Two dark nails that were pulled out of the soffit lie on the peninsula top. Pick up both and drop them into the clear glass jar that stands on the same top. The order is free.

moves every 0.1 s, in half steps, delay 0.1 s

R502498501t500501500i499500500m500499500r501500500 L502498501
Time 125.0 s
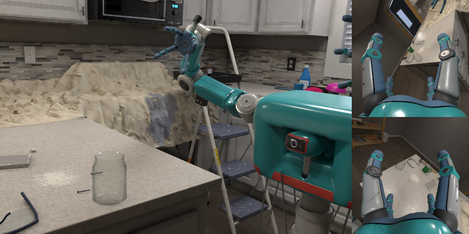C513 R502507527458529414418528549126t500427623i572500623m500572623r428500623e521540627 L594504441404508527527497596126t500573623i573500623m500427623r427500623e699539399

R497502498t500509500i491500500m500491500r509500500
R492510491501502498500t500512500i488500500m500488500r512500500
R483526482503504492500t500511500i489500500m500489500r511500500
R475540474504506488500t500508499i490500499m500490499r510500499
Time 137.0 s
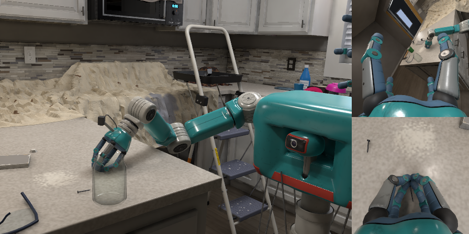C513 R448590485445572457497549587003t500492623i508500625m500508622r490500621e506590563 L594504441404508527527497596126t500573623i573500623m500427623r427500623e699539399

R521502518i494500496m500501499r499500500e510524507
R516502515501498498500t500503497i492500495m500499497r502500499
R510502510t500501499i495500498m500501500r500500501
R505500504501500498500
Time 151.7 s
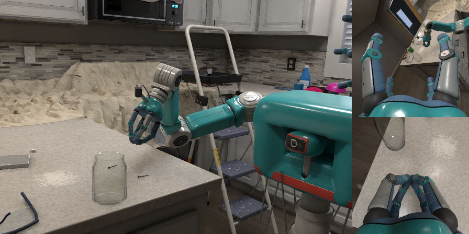C513 R475568479461579452470538587006t500491622i505500623m500510621r492500621e505580552 L594504441404508527527497596126t500573623i573500623m500427623r427500623e699539399

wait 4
Ri498500499
Rt500496502i504500502m500505503r493500503
Rt500476507i528500507m500522506r471500508
Rt500452507i568500500m500544507r441500504
Rt500448501i578500489m500552501r429500491
R502498501t500463496i561500482m500538498r444500484
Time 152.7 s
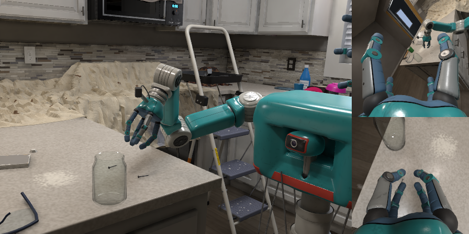C513 R475568479461579452470538587031t500477627i519500628m500521626r476500627e505580552 L594504441404508527527497596126t500573623i573500623m500427623r427500623e699539399

Rt500477494i534500481m500527494r468500485
Rt500487495i516500489
Rt500493497i509500493r491500493
Rt500502499i506500495m500500498r492500494
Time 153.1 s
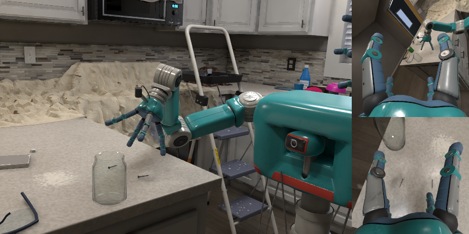C513 R475568479461579452470538587126t500427624i590500614m500571625r412500614e505581552 L594504441404508527527497596126t500573623i573500623m500427623r427500623e699539399

R503496500503500500500t500512500m500490499
R505496496504498498500t500513500m500489499
R508496493508496496500t500511499m500491499
R509498494509496494500t500508500m500490500
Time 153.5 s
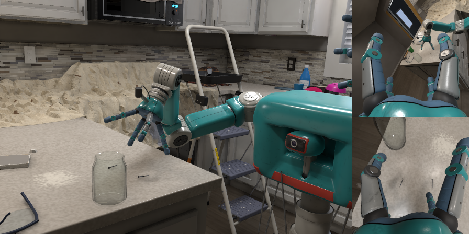C513 R476568479461580453470537588115t500436624i596500609m500564624r404500608e505580551 L594504441404508527527497596126t500573623i573500623m500427623r427500623e699539399

R512498494511494496500t500507500m500489500
R513498492515492494500t500505500m500489500
R513500492518490493500t500505500m500489500e497470488
R510504493518490493500t500506500m500489498e494466495
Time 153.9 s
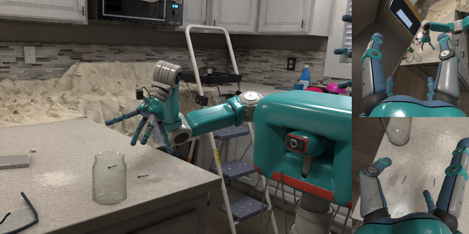C513 R478568478467585459467530590094t500445623i596500609m500552623r404500608e506576548 L594504441404508527527497596126t500573623i573500623m500427623r427500623e699539399

R508506496518490493500t500507500m500488495e493466500
R508506499517490490500t500508500m500488491e494466501
R507508498517490490500t500508499m500487490e496466499
R506508499517490490500t500508497m500489493e498468496
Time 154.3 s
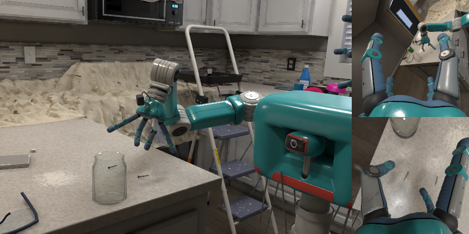C513 R480570476473591468462521590075t500452623i596500609m500540620r404500608e504568547 L594504441404508527527497596126t500573623i573500623m500427623r427500623e699539399

R503510500516490492500t500509494m500489496e498470499
R503510500514490491500t500511491m500490498e498468496
R503510500516488489500t500511491m500494499e500468493
R502510501516488489500t500510494m500494500e502468491
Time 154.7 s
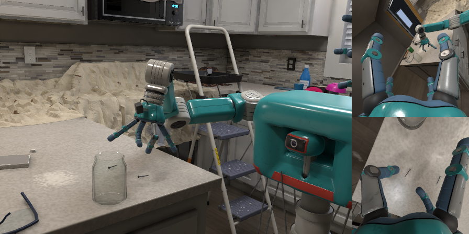C513 R481573476483596480456511589046t500465617i596500609m500524612r404500608e504561546 L594504441404508527527497596126t500573623i573500623m500427623r427500623e699539399

R502510501516488489500t500507497m500495500e504472488
R502512501516490489500t500506499e506476485
R500514500514490491500t500505500e507480480
R500512500512490491500t500506500e508486483
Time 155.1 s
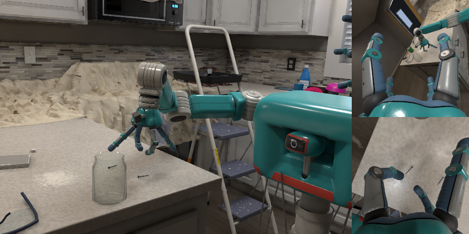C513 R481576477493599491449504586030t500475611i596500609m500518611r404500608e505555544 L594504441404508527527497596126t500573623i573500623m500427623r427500623e699539399

R502508501509494492500t500503499m500497498e507488488
R502506501506496495500t500501500m500501500e504490491
R502502501504496498500t500501499m500497499
R502502501504498498500t500504497i498500502m500493496r503500503e502492497
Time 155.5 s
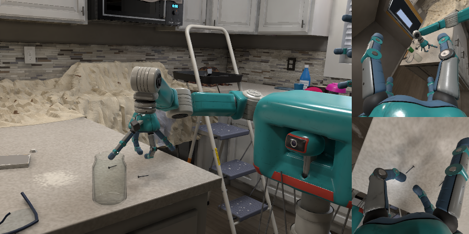C513 R481579477498600498444501583023t500480611i596500609m500516610r404500608e506552541 L594504441404508527527497596126t500573623i573500623m500427623r427500623e699539399

R502502501t500501500i499500500m500499500r501500500e500488497
R500500500501500498500t500501501m500503501e501492498
Ri502500498r499500499e501496498
Rr497500497
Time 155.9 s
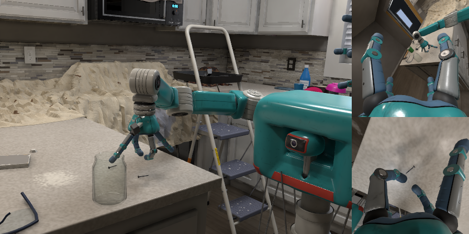C513 R481580477500600500443500582019t500482610i594500611m500514610r406500611e507550540 L594504441404508527527497596126t500573623i573500623m500427623r427500623e699539399

Ri503500497r497500497
Ri503500497m500501501r497500497
R502498501i503500497r498500498
R503516502i502500498r498500498e494500511
R502542504e491514518
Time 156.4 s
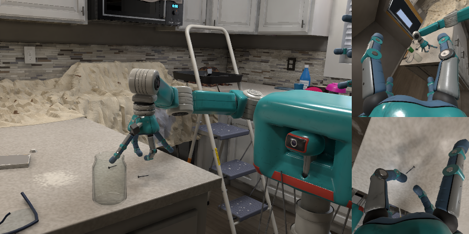C513 R481580476500600500443500582022t500482611i594500611m500518611r407500611e507550540 L594504441404508527527497596126t500573623i573500623m500427623r427500623e699539399

R502556504r498500498e491526516
R503558502i502500498r498500498
R503544502500498500500i502500498r496500496
R502524501
